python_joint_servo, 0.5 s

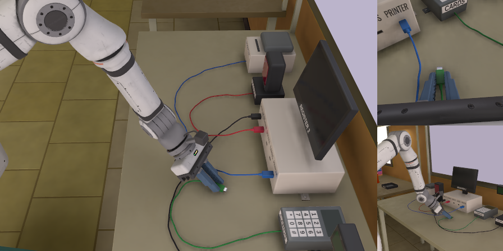R joints -33 61 99 -107 35 -28, 658 237 15, 67 -23 -70, -32 -95 0, 15. Torso joints 478. Camera 657 -320 814, -9 68 -73, 99 13 0
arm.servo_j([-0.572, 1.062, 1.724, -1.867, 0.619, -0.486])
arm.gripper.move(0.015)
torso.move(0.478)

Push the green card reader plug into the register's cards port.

arm.servo_j([-0.559, 0.969, 1.750, -1.929, 0.549, -0.567])
arm.gripper.move(0.000)
